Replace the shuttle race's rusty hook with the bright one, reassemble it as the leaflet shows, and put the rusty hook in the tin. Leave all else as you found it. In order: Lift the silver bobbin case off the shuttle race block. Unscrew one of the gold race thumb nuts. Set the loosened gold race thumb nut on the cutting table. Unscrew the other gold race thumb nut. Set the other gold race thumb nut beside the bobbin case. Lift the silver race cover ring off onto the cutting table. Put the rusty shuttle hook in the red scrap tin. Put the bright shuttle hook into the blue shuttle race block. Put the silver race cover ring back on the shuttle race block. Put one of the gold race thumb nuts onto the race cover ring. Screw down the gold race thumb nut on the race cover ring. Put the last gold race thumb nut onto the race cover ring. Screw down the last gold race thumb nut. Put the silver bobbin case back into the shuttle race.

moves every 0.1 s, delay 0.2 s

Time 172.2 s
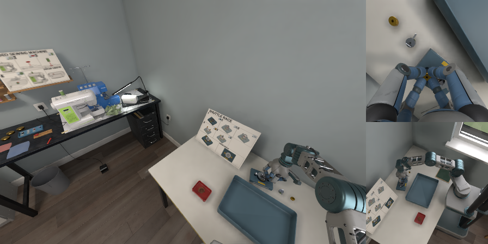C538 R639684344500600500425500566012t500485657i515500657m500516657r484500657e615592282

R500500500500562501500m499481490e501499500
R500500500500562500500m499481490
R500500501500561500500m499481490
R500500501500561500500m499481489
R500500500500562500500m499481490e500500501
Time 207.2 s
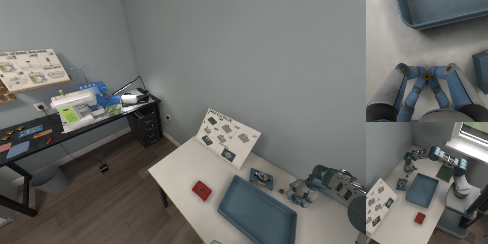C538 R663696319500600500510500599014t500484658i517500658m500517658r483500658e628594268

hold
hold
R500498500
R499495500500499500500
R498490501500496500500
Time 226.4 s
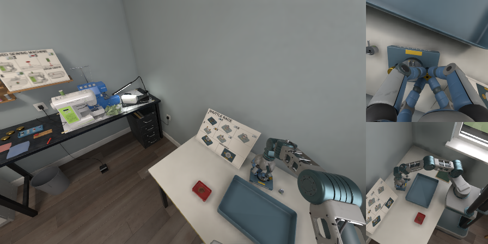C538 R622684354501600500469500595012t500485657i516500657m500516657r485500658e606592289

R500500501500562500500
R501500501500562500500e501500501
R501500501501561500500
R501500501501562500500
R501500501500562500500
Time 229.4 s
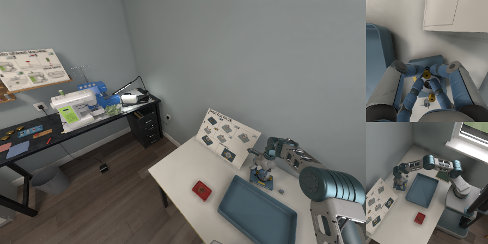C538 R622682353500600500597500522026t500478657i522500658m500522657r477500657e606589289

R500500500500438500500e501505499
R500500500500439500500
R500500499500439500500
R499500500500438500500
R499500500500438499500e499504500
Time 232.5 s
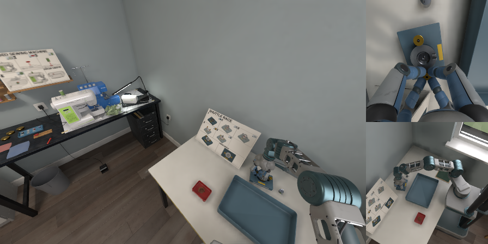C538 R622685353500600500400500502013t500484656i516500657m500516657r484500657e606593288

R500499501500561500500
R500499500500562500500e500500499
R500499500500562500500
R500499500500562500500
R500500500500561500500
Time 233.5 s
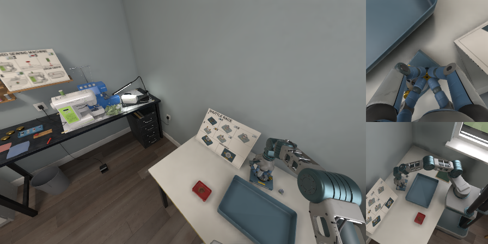C538 R622685354500600499564500577012t500484656i515500657m500516657r484500657e606592289

R501499500501561500500
R500499500500561500500e500499500
R500500500500562500500
R500499500501562500500
R500499500500561500500
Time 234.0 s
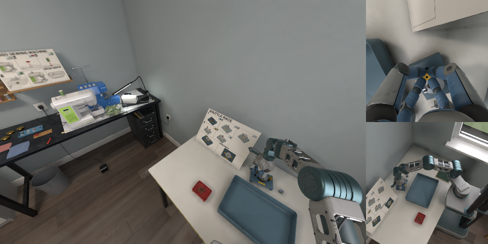C538 R622685353500600500597500476012t500484656i515500657m500516657r484500657e606590290

R500499500500561500500e500499502
R500499500500558500500t500508496i487500493m500487493r513500493
R500499500501537500500t500502499i496500498m500495498r504500498
R500500500500514500500t500499500i501500500m500501500r499500500
Rt500497500i503500500m500503500r497500500
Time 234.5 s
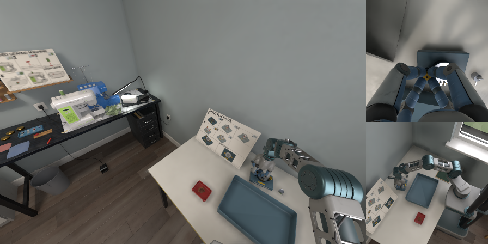C538 R622685354500600500526500403013t500484656i516500657m500516657r484500657e606589290

Rt500496500i504500500m500504500r496500500
R500500500
Rm500503500r497500500
Rt500499500i502500500
Rt500499501i502500500r498500500
Rt500498501m500501500
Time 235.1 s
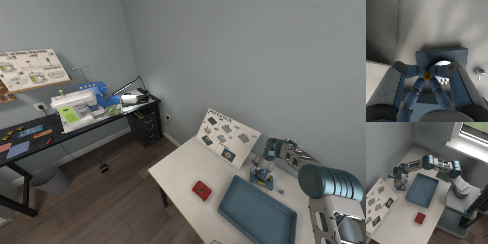C538 R622685354500600500521500402023t500479657i520500657m500521657r479500657e606589290

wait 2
R500496500500475500500
R500494500500450500500e500501496
R500495500500440500500e500502496
R501498500500439500500e501504499
R500500500500438500500
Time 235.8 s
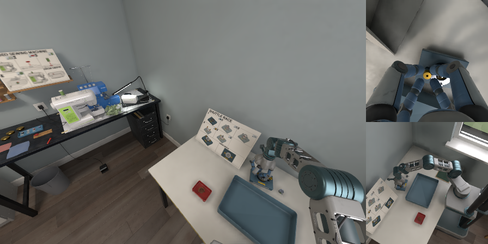C538 R622683354500600500562500422025t500478658i522500657m500522658r478500657e606589290

R500500500500438500500
R500500500500439500500
R500500500500439500500e500503498
R500500500500438500500
R500499500500438500500
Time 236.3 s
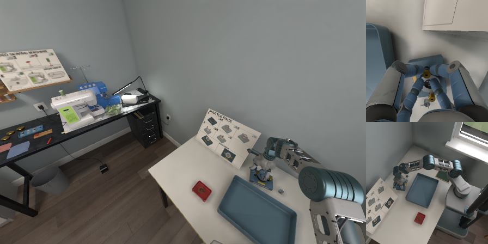C538 R622683354500600500598500522025t500478658i522500657m500522658r478500657e606589289

R500499501500439500500e501504499
R500500500500439500500
R500500499500439500500
R499501500499438500500
R500500500500438499500e500504501
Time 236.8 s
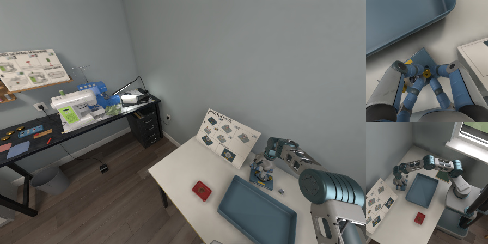C538 R622683354500600501522499597026t500478658i522500657m500522658r478500657e606591288

R500500500500439500500
R500500499500439500500
R500501500500438500500e500503499
R500500501500438499500
R500499500500439499500
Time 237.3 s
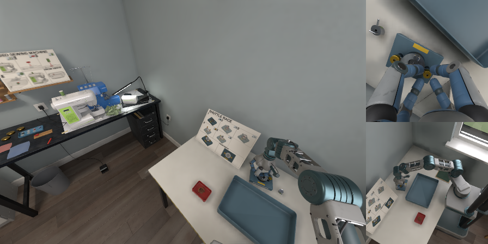C538 R622684354500600500422500562026t500478658i522500657m500522658r478500657e606592288

R499501500500439500500e500504499
R500504500500439500500
R501504499500438500500
R500503500500442500500t500505500i496500500m500495500r504500500
R500502500500464500500
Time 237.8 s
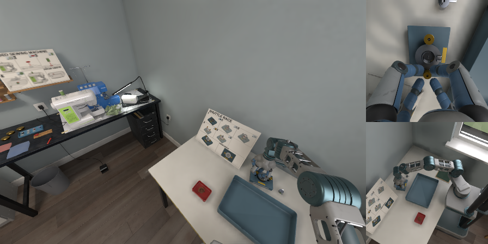C538 R622684354500600500410500456026t500478658i522500657m500522658r478500657e606594288

R500501500500487500500t500505500m500495500
Rt500505500i496500500m500495500r504500500
Rt500505500i496500501m500499500r504500501
Rt500503500i499500501r504500501
Rt500502499i499500499m500496498r501500499
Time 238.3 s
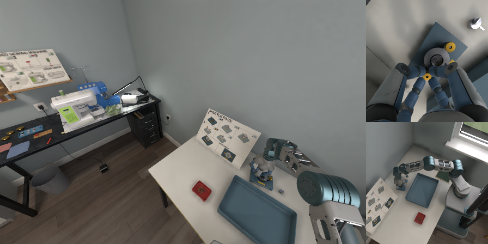C538 R622685354500600500437500422015t500484658i518500657m500518658r482500657e606594288

Rt500506496i492500495m500489495r508500495
Rt500510494i485500491m500483491r514500491
Rt500509495i487500493m500485493r512500493
R500500500500504500500r511500494
R500499500500524500500e500502498
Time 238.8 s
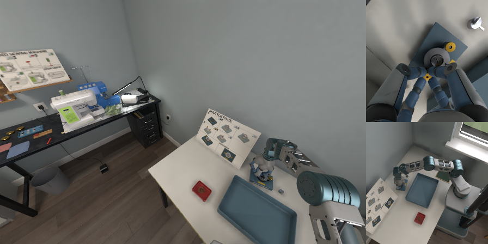C538 R622685354500600500437500423012t500485657i516500657m500517657r484500657e606594288

R500499500500547500500
R500500500500559500500t500509496i487500494m500485492r512500494
R500500500500562500500t500510495i485500493m500483491r514500493e500498499
R500499500500562500500t500511495i484500492m500481490r515500492
R500500500500561500500t500512494i483500491r516500491
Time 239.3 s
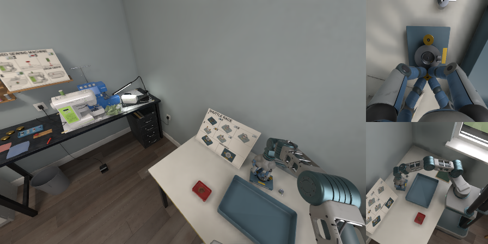C538 R622685354500600500402500479012t500485657i516500657m500516658r484500657e606594288

R499500501500561500500e499498500
R499499501500562500500
R500499501500562500500
R500500501500561500500e500498501
R500500501500561500500
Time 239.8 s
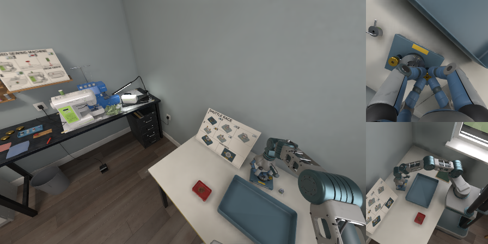C538 R622684354500600500439500579012t500485657i516500657m500516657r485500656e606592288

R500500501500562500500
R500500501500562500500e500500500
R500499501501561500500
R500499501501561500500
R501500501500562500500
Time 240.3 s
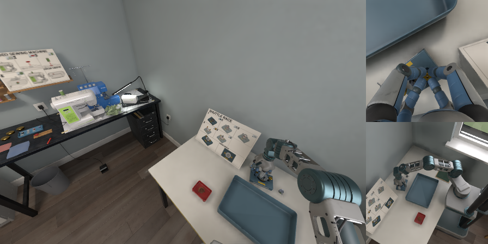C538 R622685353500600500545500589012t500485657i516500657m500516657r485500656e606592289

R501500501500562500500e500499500
R501500501500562500500
R501499501500562500500
R501500501500562500500e500497500
R501500500501561500500
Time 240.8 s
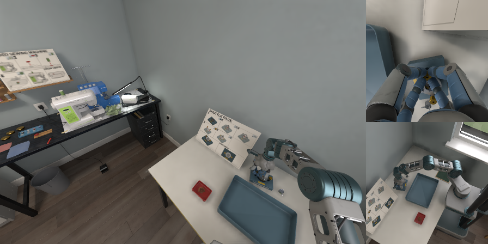C538 R622685354500600500600500498012t500486657i516500657m500516658r484500657e606591290

R501499500501561500500
R501500500500562500500e500498500
R501500500500558500500t500509496i487500494m500485493r512500494
R501500500500537500500t500503499i496500498m500495498r504500498
Rt500499500i501500500m500501500r499500500
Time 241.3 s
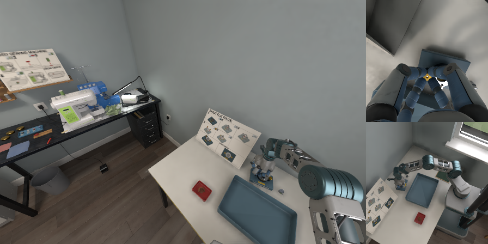C538 R622685354500600500542500409012t500485657i516500657m500516658r484500656e606589290

R500500500500503500500t500497500i503500500m500503500r497500500
R500500500t500495500i505500500m500505500r495500500
Rt500493499i507500500m500505499r494500500
Ri504500500
Rt500497500m500502500r498500501
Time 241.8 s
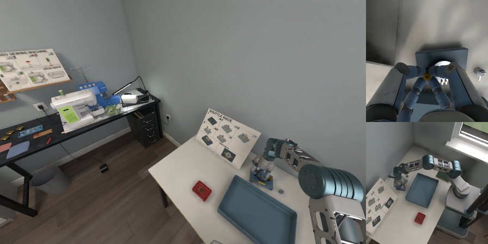C538 R622685354500600500521500402020t500481658i519500657m500520658r480500657e606588290

hold
Rt500501500r501500500
Rt500501500m500499500
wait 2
R500498500
R500496500t500504500i496500500m500496500r504500500
R500492499
R501488499500498500500t500504500m500496500
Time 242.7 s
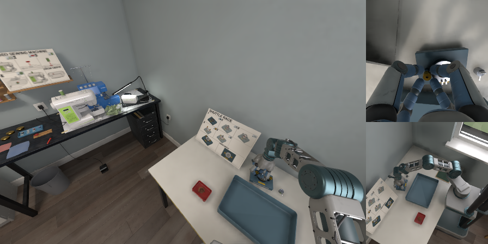C538 R622684354500600500521500402026t500478657i522500657m500522658r478500657e606588290

R504486497500491500500t500503498i496500498m500494497r505500498
R507487495500483500500t500501500i501500500m500499499r501500500
R511489491500474500500i499500500
R515491488500466500500i500500501m500502501e508498488
R518495486500460500500m500501501e510501488
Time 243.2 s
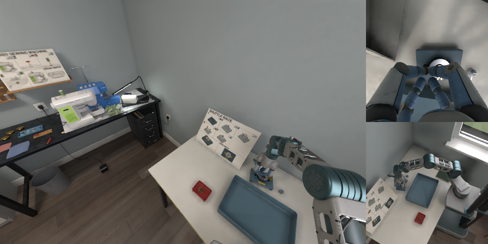C538 R623679352500600500533500406014t500483656i518500656m500516656r483500656e606585288

R519498486500457500500e510501489
R519500486499456500500e509500490
R519501485500456500500e510500490
R520503484500456500500e510501489
R519504485500455500500e509501489
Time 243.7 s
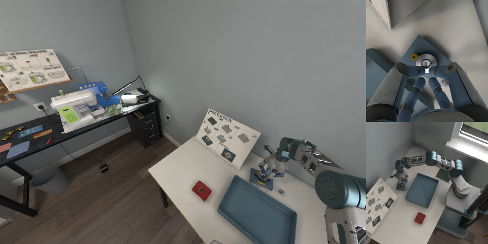C538 R632676346500600500587500451017t500482657i518500657m500518657r482500657e611585282

R519505486500455500500e510504491
R519507485500456500500
R519509485500456500500
R518509486500457499500
R517511487500460499500
